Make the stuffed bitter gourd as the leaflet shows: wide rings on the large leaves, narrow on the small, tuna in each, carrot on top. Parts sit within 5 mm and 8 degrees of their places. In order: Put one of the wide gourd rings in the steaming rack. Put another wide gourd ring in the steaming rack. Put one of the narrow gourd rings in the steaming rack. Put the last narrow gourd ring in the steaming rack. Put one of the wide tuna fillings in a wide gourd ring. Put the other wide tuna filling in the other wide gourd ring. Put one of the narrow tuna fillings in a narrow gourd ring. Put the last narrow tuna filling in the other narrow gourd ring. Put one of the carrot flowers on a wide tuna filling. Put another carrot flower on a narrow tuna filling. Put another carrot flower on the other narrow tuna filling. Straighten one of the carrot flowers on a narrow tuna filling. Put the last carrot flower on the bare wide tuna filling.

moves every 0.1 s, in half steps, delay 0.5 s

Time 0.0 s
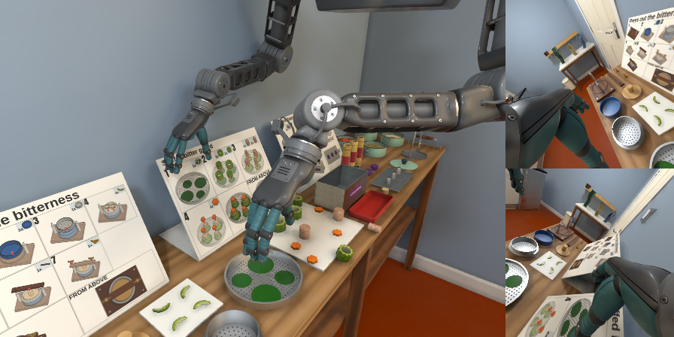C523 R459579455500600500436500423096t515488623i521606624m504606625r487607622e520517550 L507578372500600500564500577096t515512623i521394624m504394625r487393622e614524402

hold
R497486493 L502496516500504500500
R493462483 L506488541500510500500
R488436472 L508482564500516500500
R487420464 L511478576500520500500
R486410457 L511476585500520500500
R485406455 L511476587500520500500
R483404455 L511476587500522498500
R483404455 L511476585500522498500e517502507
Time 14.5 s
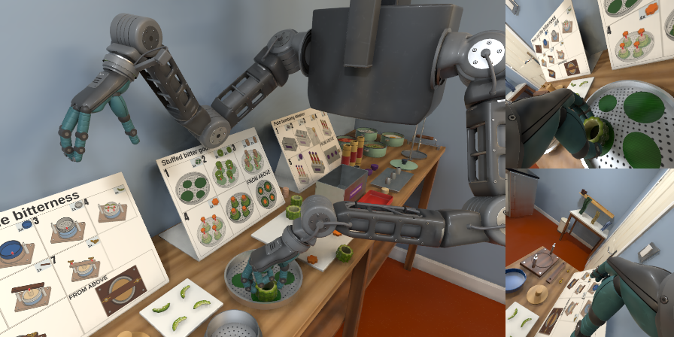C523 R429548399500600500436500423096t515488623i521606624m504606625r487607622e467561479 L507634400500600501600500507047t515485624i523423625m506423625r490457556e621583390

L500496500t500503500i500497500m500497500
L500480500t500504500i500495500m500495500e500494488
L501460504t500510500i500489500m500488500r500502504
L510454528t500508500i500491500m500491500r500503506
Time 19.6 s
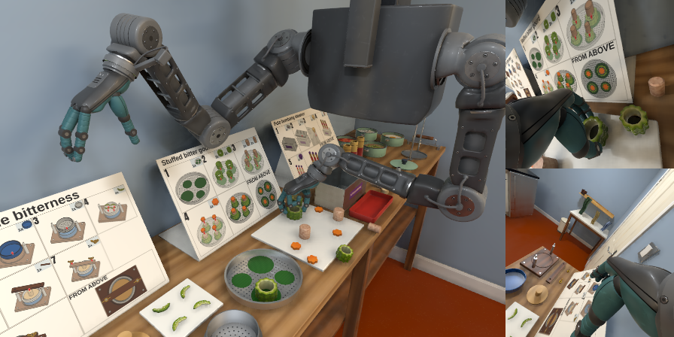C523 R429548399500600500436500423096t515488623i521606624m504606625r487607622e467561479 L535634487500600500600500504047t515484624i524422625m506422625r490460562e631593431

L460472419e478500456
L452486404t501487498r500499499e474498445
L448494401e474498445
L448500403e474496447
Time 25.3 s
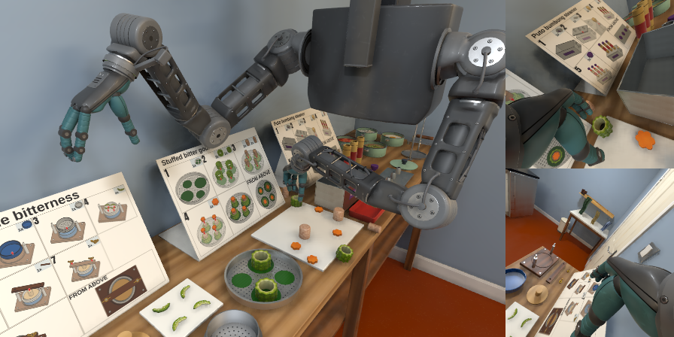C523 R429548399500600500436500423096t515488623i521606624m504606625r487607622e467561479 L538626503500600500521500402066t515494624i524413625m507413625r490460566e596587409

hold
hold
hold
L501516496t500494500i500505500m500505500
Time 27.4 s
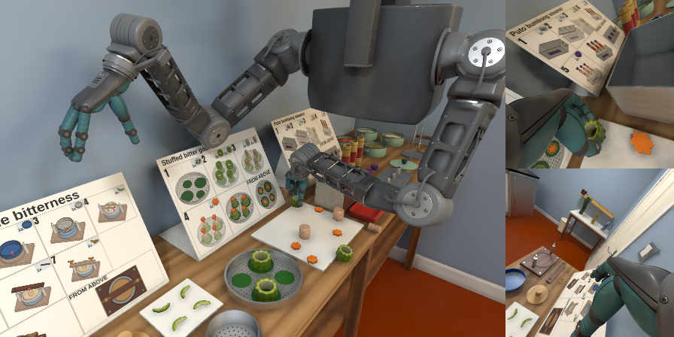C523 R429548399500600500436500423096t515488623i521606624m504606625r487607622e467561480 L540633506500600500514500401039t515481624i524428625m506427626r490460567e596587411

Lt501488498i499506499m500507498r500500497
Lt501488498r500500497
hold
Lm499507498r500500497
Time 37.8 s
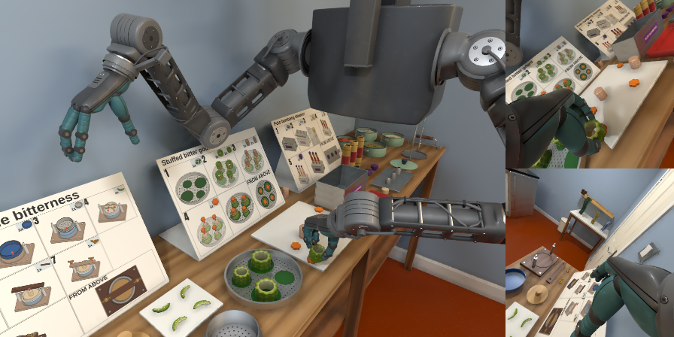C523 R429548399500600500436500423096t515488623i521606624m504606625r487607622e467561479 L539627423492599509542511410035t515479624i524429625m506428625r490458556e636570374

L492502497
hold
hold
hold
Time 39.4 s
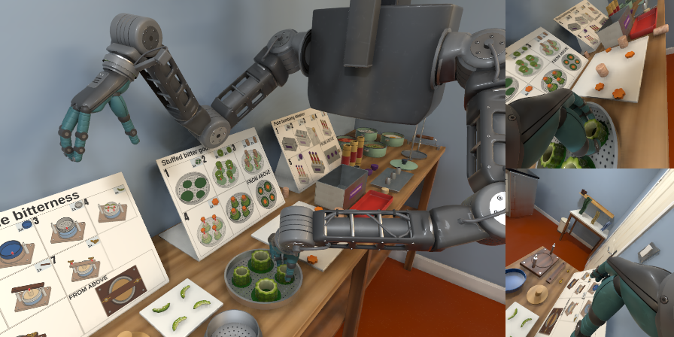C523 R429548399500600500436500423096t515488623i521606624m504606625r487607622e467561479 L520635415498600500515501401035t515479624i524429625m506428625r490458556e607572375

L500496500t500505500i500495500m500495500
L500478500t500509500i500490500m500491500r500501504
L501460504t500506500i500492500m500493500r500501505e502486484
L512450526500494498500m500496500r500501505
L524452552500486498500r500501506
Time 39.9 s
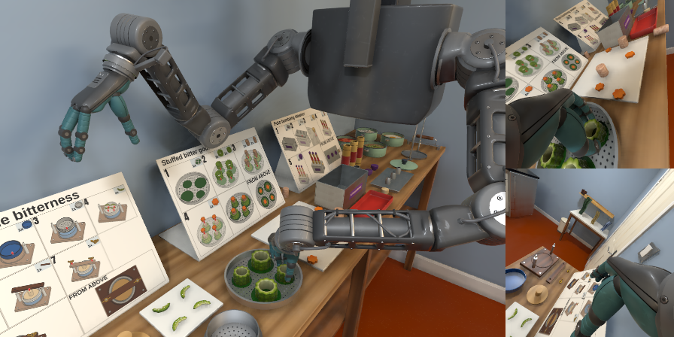C523 R429548399500600500436500423096t515488623i521606624m504606625r487607622e467561479 L520635415498600500515501401037t515480624i524428625m506428625r490457556e607572375

L535468578500478498500
L541484589500474498500r500500504
L544494596500472500500
L544498596500472500500
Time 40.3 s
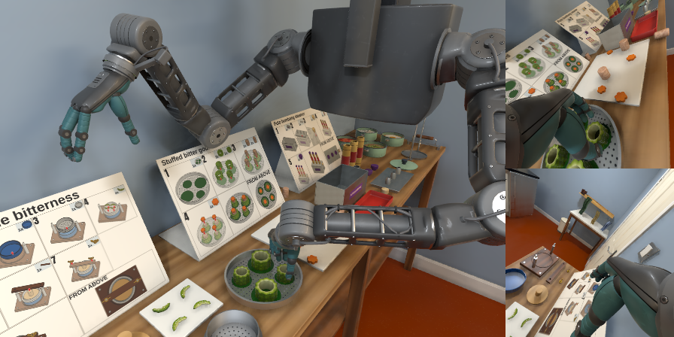C523 R429548399500600500436500423096t515488623i521606624m504606625r487607622e467561479 L520631416498600500515501401053t515488624i524419625m507419625r490459559e607570374

L542500593502474498500
L538500585502476498500
L530500567500482500500
L523500550500486500500
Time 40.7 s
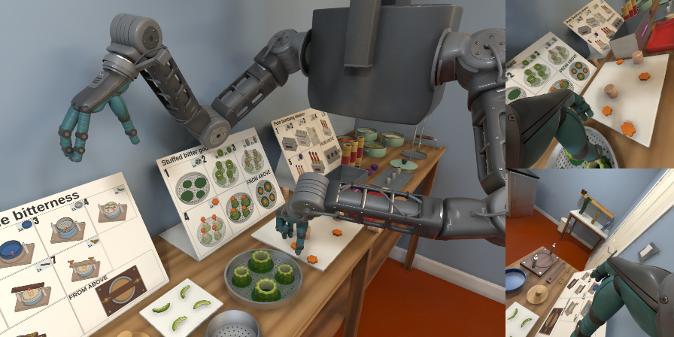C523 R429548399500600500436500423096t515488623i521606624m504606625r487607622e467561479 L527623431499600500529500404055t515488624i524418625m507418625r490460565e614572374

L512500526
hold
hold
hold
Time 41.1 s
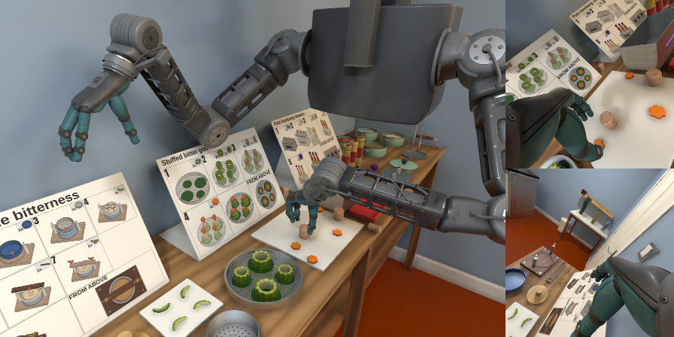C523 R429548399500600500436500423096t515488623i521606624m504606625r487607622e467561479 L536623450500600500548500412055t515488624i524418625m507418625r490460566e621578382

hold
L500518500t500495500i500505500m500505500
L502534498498498498500
L502538500t500495500i500505500m500505500
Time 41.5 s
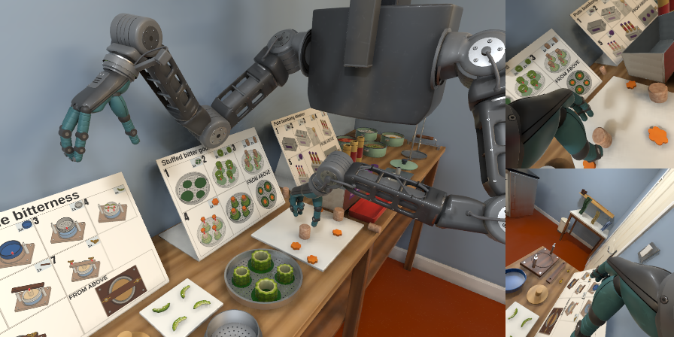C523 R429548399500600500436500423096t515488623i521606624m504606625r487607622e467561479 L539623457500600500553500415055t515488624i524418625m507418625r490460566e624581385

L500532500500500500500t500496500i499501500m500501500
L500518498t500499500i500501500m500501500
Lt500497500i500503500m500502500
L500500500t500501500i500501500m500501500
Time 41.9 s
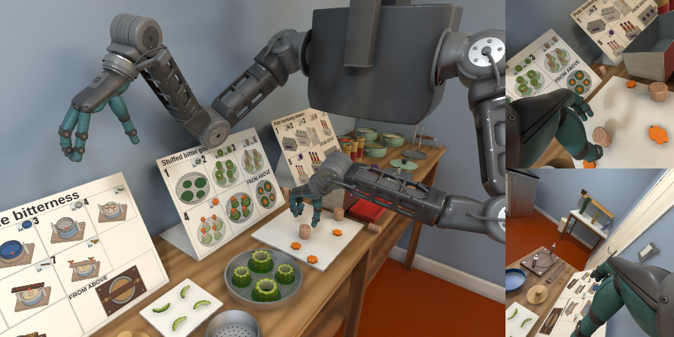C523 R429548399500600500436500423096t515488623i521606624m504606625r487607622e467561479 L539625457500600500553500415054t515488624i524419625m507419625r490460566e624581385

hold
Lt500496500i500505500m500505500
Li500505500
Li500505500m500505500
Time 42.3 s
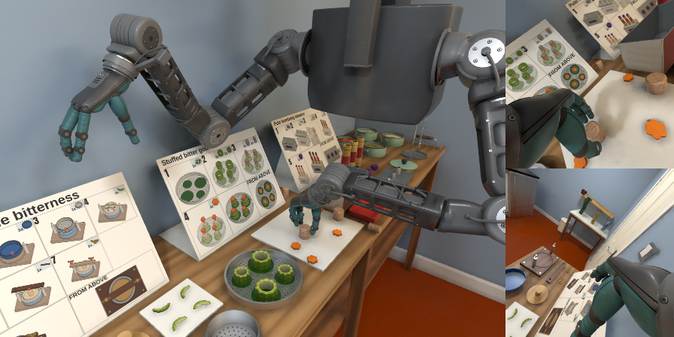C523 R429548399500600500436500423096t515488623i521606624m504606625r487607622e467561479 L539631457501600500553500415044t515482624i524423625m506423625r490460566e625581387

Lt500496500i500505500m500505500
Lt500496500i500505500m500505500
Li500505500m500505500
Lt500501500i500503500m499500500
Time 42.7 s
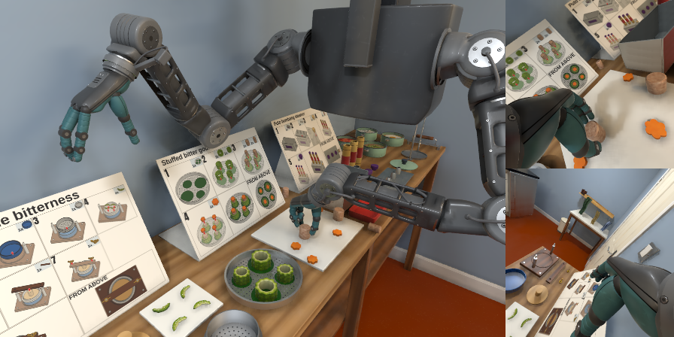C523 R429548399500600500436500423096t515488623i521606624m504606625r487607622e467561479 L539631457501600500553500415039t515481624i524427625m506427625r490460566e625581387

Lt500495499i500502499m500502499
Lt501490498i499503499m500504498r500500497
Lt501485497i499505499m500506498
Lt501487497r500500497
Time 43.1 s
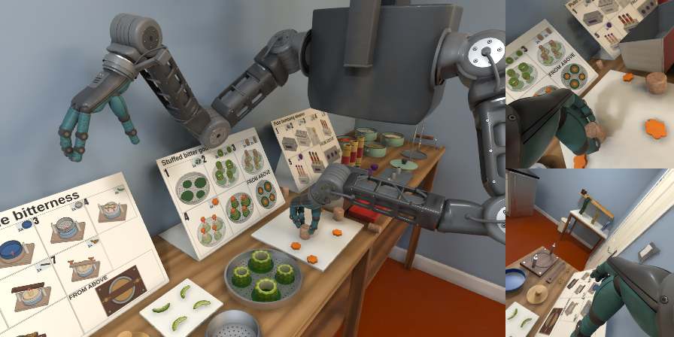C523 R429548399500600500436500423096t515488623i521606624m504606625r487607622e467561479 L539631457501600500553500415029t515477624i524432626m506432625r490460566e625581387

Li499507498m500507498r500500497
Li499508498r500500497
hold
Lt501488497i499507498r500500497
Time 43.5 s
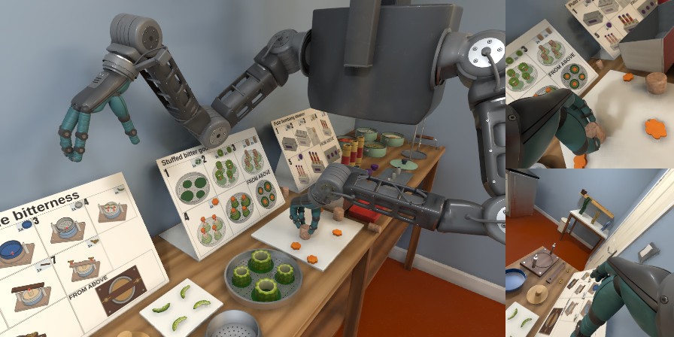C523 R429548399500600500436500423096t515488623i521606624m504606625r487607622e467561479 L539631457501600500553500415027t515476624i524433625m506433625r490460564e625581387

L498496498
L495476491
L487456478t501487497r500499498
L471456451
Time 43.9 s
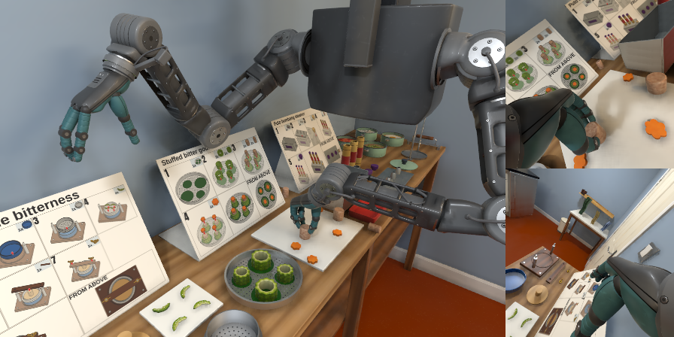C523 R429548399500600500436500423096t515488623i521606624m504606625r487607622e467561479 L539631457501600500553500415026t515475624i524434625m506434625r490460561e625581387

L459468425
L449484409r500499499
L448494405
L446498405
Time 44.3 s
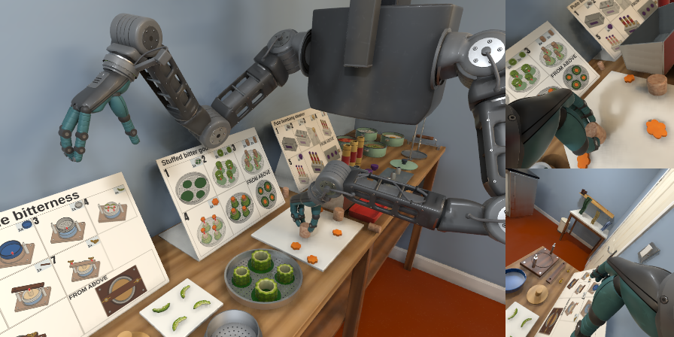C523 R429548399500600500436500423096t515488623i521606624m504606625r487607622e467561479 L538628455501600500553500415026t515475624i524434625m506434625r490460558e624581386

L446498405
L446500405
L446500405
L449500409
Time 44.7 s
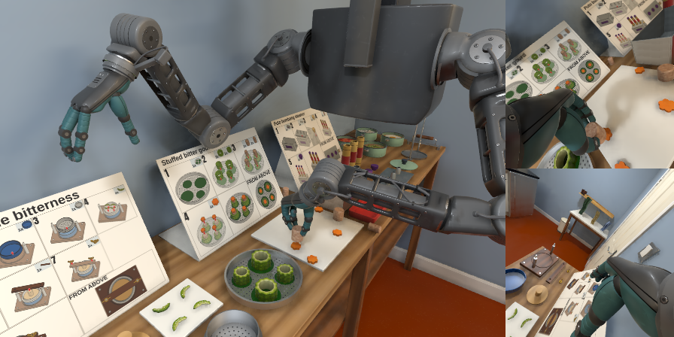C523 R429548399500600500436500423096t515488623i521606624m504606625r487607622e467561479 L529622439501600500553500415026t515475624i524434625m506434625r490458556e620576379

L454502416
L463508436
L473510453
L487508478
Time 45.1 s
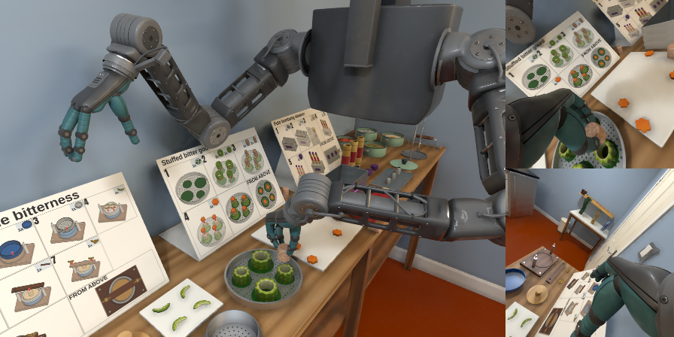C523 R429548399500600500436500423096t515488623i521606624m504606625r487607622e467561479 L517622418501600500553500415026t515475624i524434625m506434625r490458556e614571374

L497502491
hold
L500500500
hold
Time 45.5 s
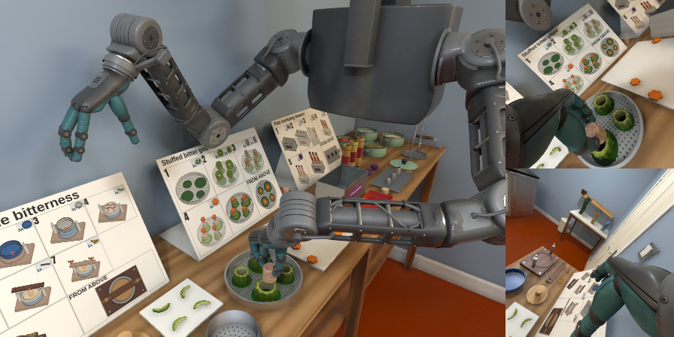C523 R429548399500600500436500423096t515488623i521606624m504606625r487607622e467561479 L508623402501600500553500415026t515475624i524434625m506434625r490458556e607568372

hold
hold
L500502500
L500506500
L500510502
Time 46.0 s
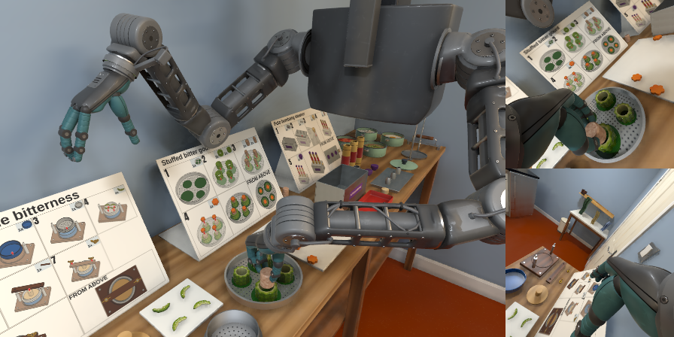C523 R429548399500600500436500423096t515488623i521606624m504606625r487607622e467561479 L507623400501600500553500415026t515475624i524434625m506434625r490458556e605568372

L500512502
L500512502
L500512502500500502500
L498512502
L500512502
L500510502
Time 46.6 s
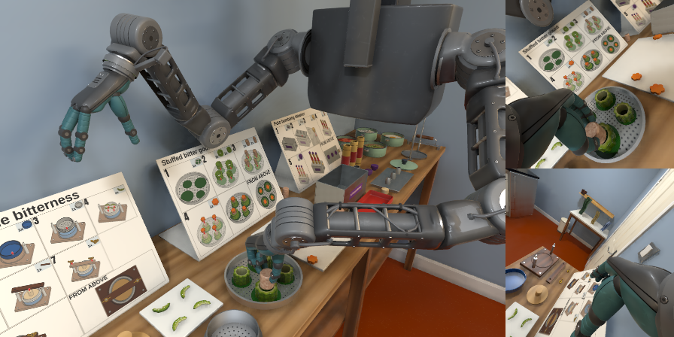C523 R429548399500600500436500423096t515488623i521606624m504606625r487607622e467561479 L507625400501600500553499415026t515475624i524434625m506434625r490458556e605568372

L500510502
L500512500
L500512500498500500500
L500510500
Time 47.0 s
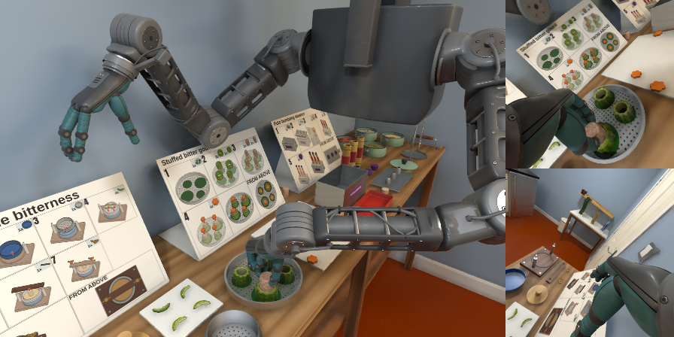C523 R429548399500600500436500423096t515488623i521606624m504606625r487607622e467561479 L507627400500600500553500415026t515475624i524434625m506434625r490458556e605569373

L500510500
L500512500
L500510500t502487497i500506499m499506498r500499499
L500498498
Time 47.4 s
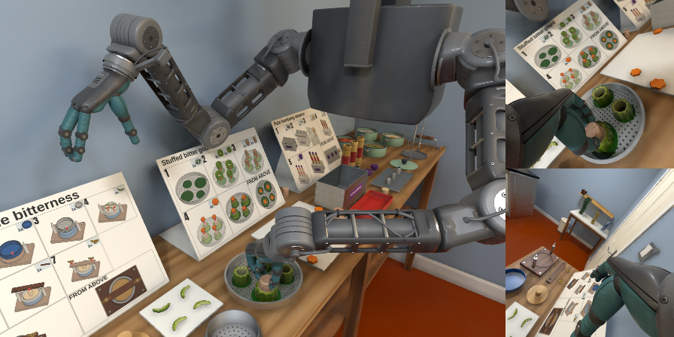C523 R429548399500600500436500423096t515488623i521606624m504606625r487607622e467561479 L507630401500600500553500415026t515475624i524434625m506434625r490458556e605570374

L502498498
hold
hold
hold
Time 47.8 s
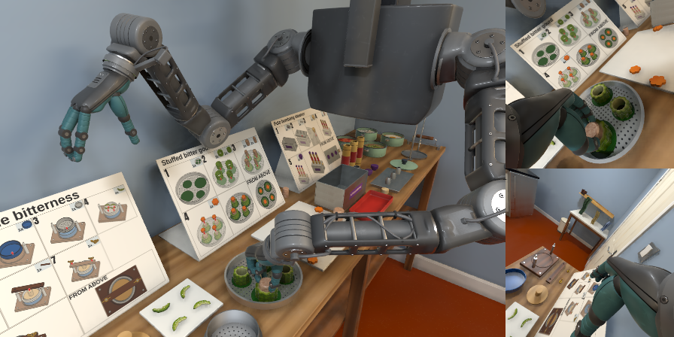C523 R429548399500600500436500423096t515488623i521606624m504606625r487607622e467561479 L507632401500600499553499415026t515475624i524435625m506434625r490458556e605570374

hold
L500500500t501493499i499503499m500503499
L500498500t499500500i500501500m500501500
Lt500502500i500498500m500498500
L500494500t500504500i500496500m500496500
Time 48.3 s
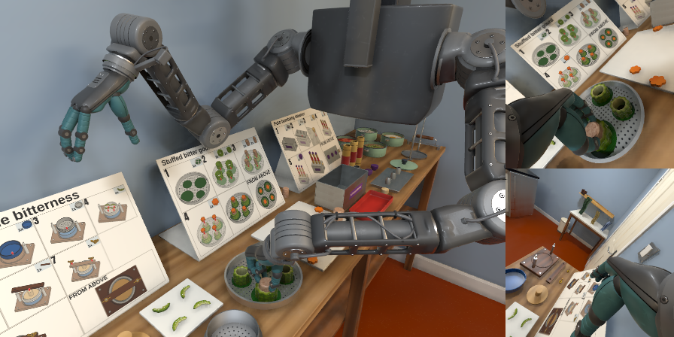C523 R429548399500600500436500423096t515488623i521606624m504606625r487607622e467561479 L507632401500600499553499415026t516475624i525434626m506434625r490457555e605570374

L502480502t500510500i500487500m500488500r500501503
L507466509t500511500i500487500m500487500r500501505
L525466532t500506500i499491500m500491500r500501506
L544476557r500501505
L558488574t500499500r500501505
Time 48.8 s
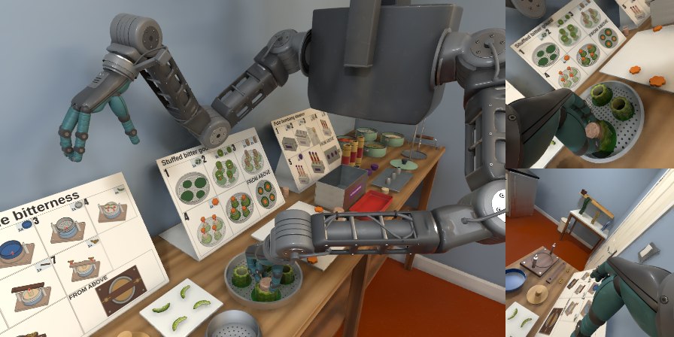C523 R429548399500600500436500423096t515488623i521606624m504606625r487607622e467561479 L507631401500600499553499415030t515478624i525433626m506433625r490457555e605570374

L563494578502500500500m501500500r500501504
L565498579r500501503
L565500581
L563500580
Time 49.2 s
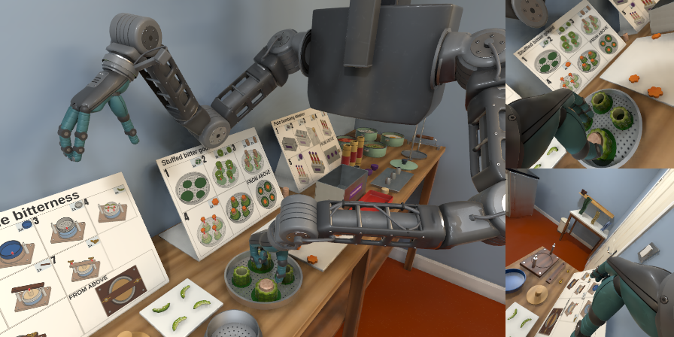C523 R429548399500600500436500423096t515488623i521606624m504606625r487607622e467561479 L510625405500600499553499415052t515487624i524420626m506421625r490458561e608569373

L563500580
L563500580
L565500581
L565500581
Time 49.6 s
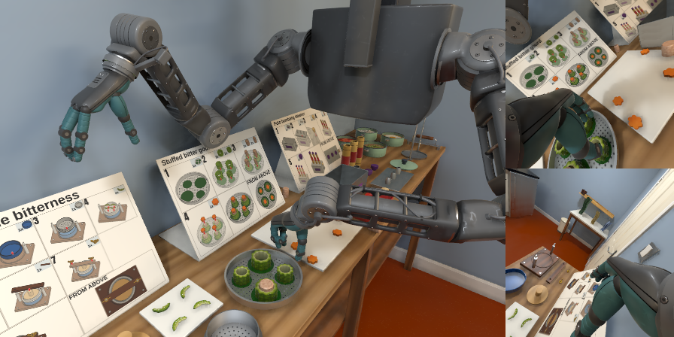C523 R429548399500600500436500423096t515488623i521606624m504606625r487607622e467561479 L524624422500600499554499416051t515486624i523420626m507421625r490460565e619572374

L565500581
L563500580
L563500580
L563500580
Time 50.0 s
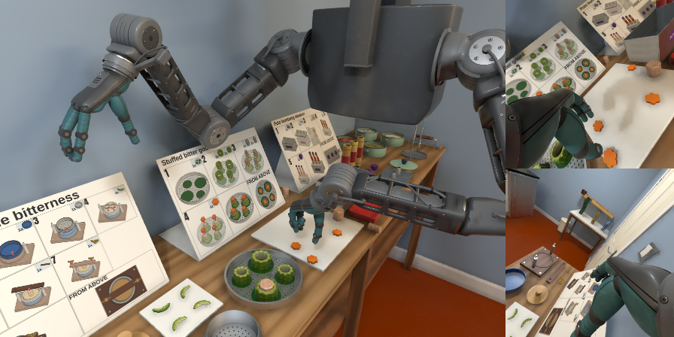C523 R429548399500600500436500423096t515488623i521606624m504606625r487607622e467561479 L538624440500600499554500416051t515486624i523420626m507421625r490460566e628575378

L563500578
L562500574
L556500569
L544500555502502498500
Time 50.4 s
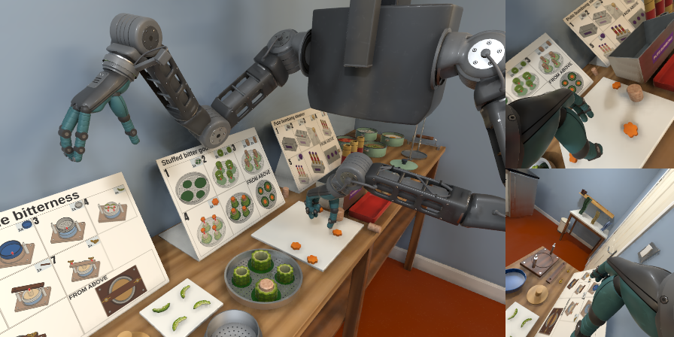C523 R429548399500600500436500423096t515488623i521606624m504606625r487607622e467561479 L552624457500600499554500416051t515486624i523420626m507421625r490460566e636578384

L530498539
L515500521500500500500
L505500507
hold
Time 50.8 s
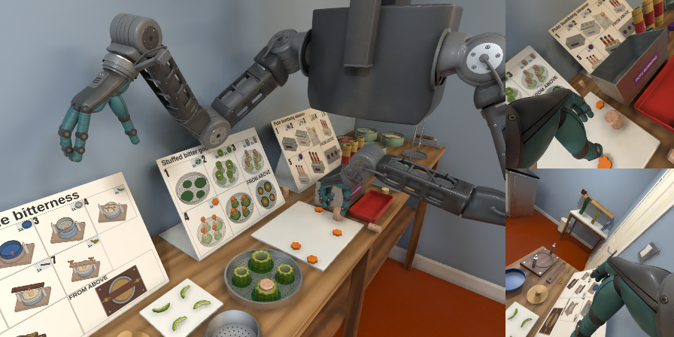C523 R429548399500600500436500423096t515488623i521606624m504606625r487607622e467561479 L565624474500600499554500416051t515486624i523420626m507421625r490460566e643581393

hold
hold
hold
L500518500t500497500i500502500m500501500
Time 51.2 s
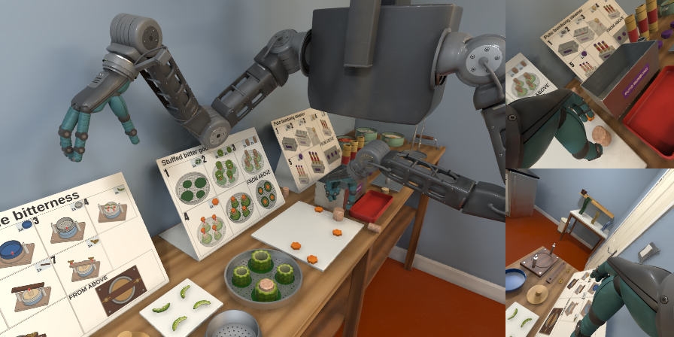C523 R429548399500600500436500423096t515488623i521606624m504606625r487607622e467561479 L571623481500600500553500415051t515486624i523420626m507421625r490460566e647583398

L500534502t500493499i500504499m500503499r500500499
L502536502t500498500i500502500m500501500r500500501
L500528500t500494499i500504499m500504499r500500499
L500516500t500499500i500501500m500501500r500500501
L500506500t500494500i500504500m500503500r500500499
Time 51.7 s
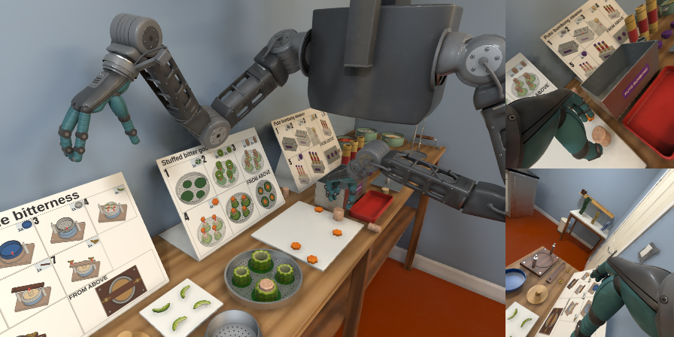C523 R429548399500600500436500423096t515488623i521606624m504606625r487607622e467561479 L571623481500600500553500415051t515486624i523420626m507421625r490460566e647583398

Lt500503501i500499501m500500501r500500501
Li500499500
Lt500497500i500505500m500504500
Lm500505500
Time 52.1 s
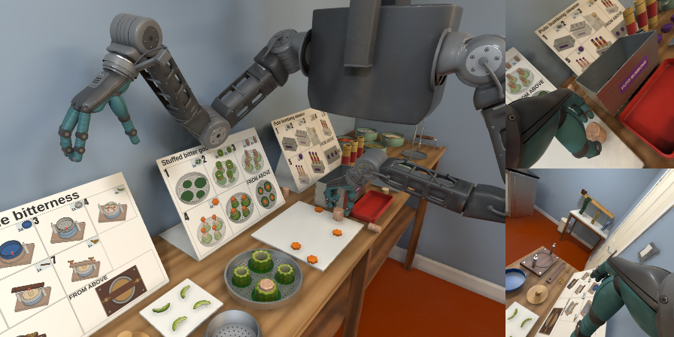C523 R429548399500600500436500423096t515488623i521606624m504606625r487607622e467561479 L571630482500600500553500415044t515482624i523423625m507423625r490460566e647583399

Li500505500m500505500
Lt499496500i500505500m500505500
Lt499497500i500505500m500505500
Lt499500500i500505500m500505500
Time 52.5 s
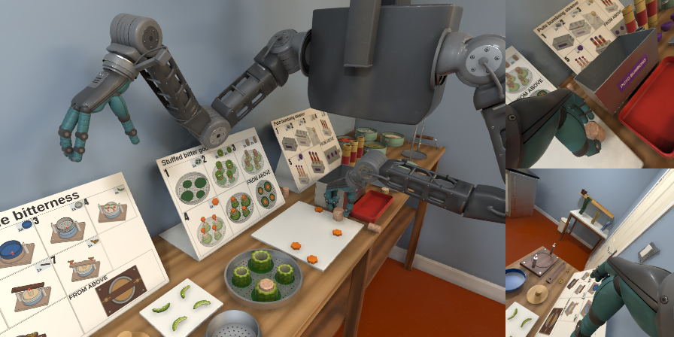C523 R429548399500600500436500423096t515488623i521606624m504606625r487607622e467561479 L571631482500600500553500415042t515481625i523424626m507424625r490460566e647583399

Lt500497499i500501499m500501499
Lt501491498i500502499m500502499r500500498
Lt502485497i499503499m499504498r500500497
Li499505499
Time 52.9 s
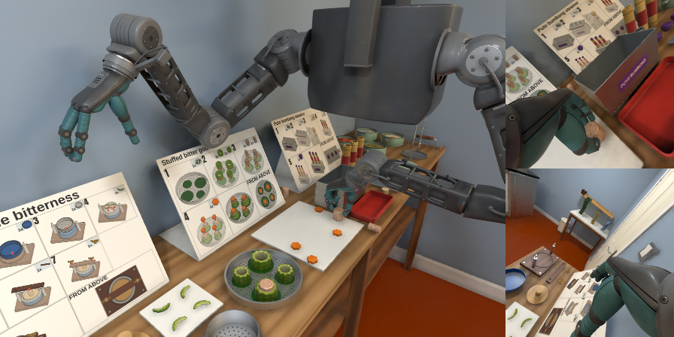C523 R429548399500600500436500423096t515488623i521606624m504606625r487607622e467561479 L571631482500600500553500415031t515476624i524430625m507430625r490460566e647583399

Li499507499m499507498r500500497
Li499508498r500500497
Lm500507498
Lt500488497r500500497
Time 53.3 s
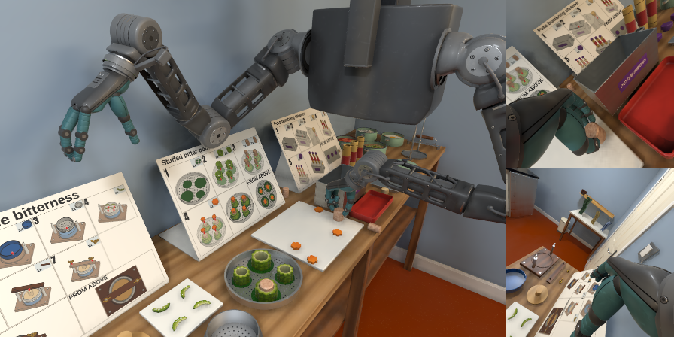C523 R429548399500600500436500423096t515488623i521606624m504606625r487607622e467561479 L571631482500600500553500415029t515476624i524433625m507432625r490460566e647583399

hold
L498496498i500506499r500499497
L493476495
L482458485
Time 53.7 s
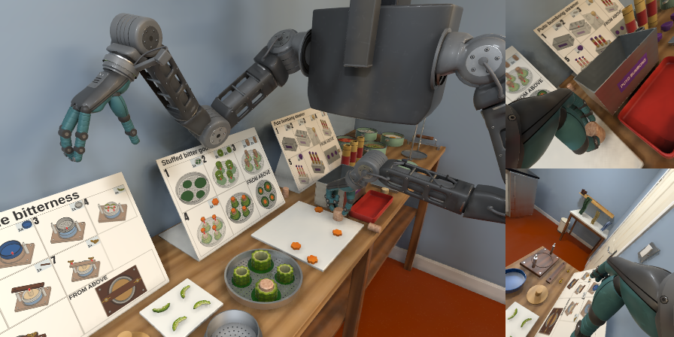C523 R429548399500600500436500423096t515488623i521606624m504606625r487607622e467561479 L571631482500600500553500415026t516474624i524433625m506432625r490460562e647583399

L458456467r500499498
L437466450
L423482438
L419492435
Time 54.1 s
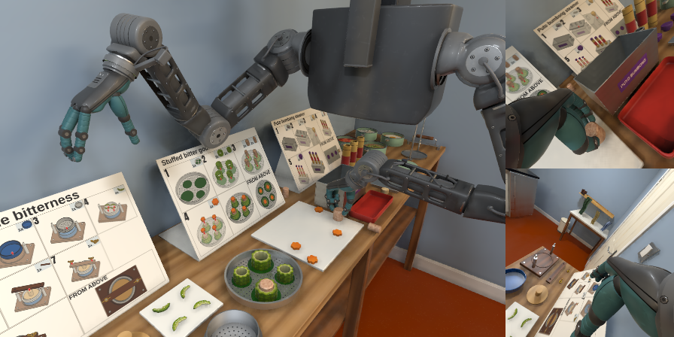C523 R429548399500600500436500423096t515488623i521606624m504606625r487607622e467561479 L571631481500600500553500415026t515474624i524433625m506432625r490459559e647583398

L417498433
L417500433
L417500433
L417498435
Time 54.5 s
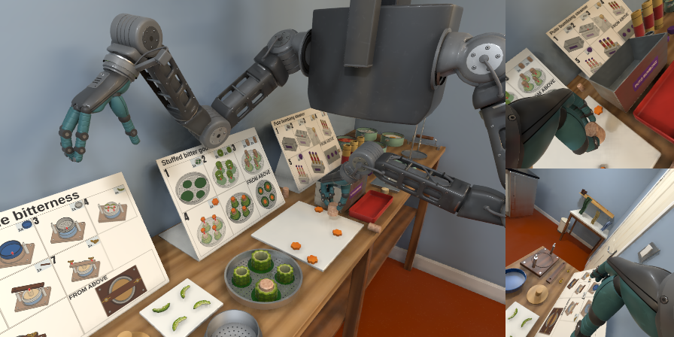C523 R429548399500600500436500423096t515488623i521606624m504606625r487607622e467561479 L563622475500600500553500415026t515474624i524433626m506432625r490458556e641583395

L417500435
L417500433
L419500433500500502500
L419500435
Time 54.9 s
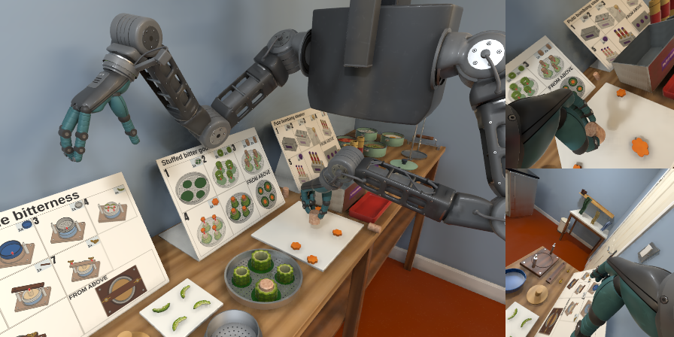C523 R429548399500600500436500423096t515488623i521606624m504606625r487607622e467561479 L545622460500600500553500415026t515474624i524433626m506432625r490458556e629582388

L423500438
L428502442
L444506455
L462510468
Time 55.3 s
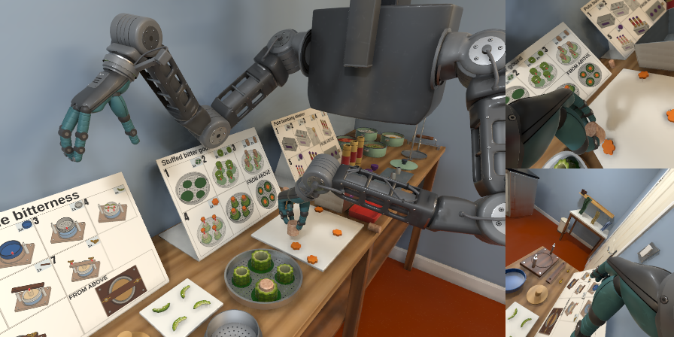C523 R429548399500600500436500423096t515488623i521606624m504606625r487607622e467561479 L527622446500600500553500415026t515474624i524433626m506432625r490458556e616579383

L480508483
hold
hold
hold
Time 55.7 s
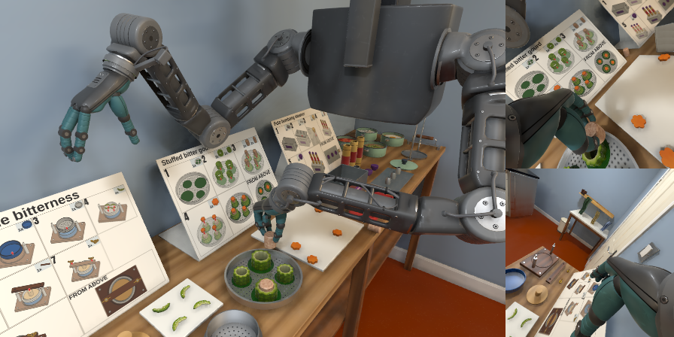C523 R429548399500600500436500423096t515488623i521606624m504606625r487607622e467561479 L510622432500600500553500415026t515474624i524433626m506432625r490458556e605576381

hold
L502502500t502488497i498506498r499499500
L502508500
L502512500
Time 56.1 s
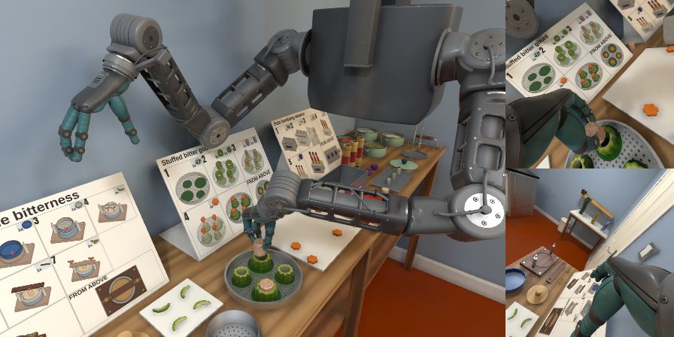C523 R429548399500600500436500423096t515488623i521606624m504606625r487607622e467561479 L504623428500600500553500415026t515474624i524433626m506432625r490458556e601575382

L500512500502500498500
L500510498
L500510498
L502512498
L502512500
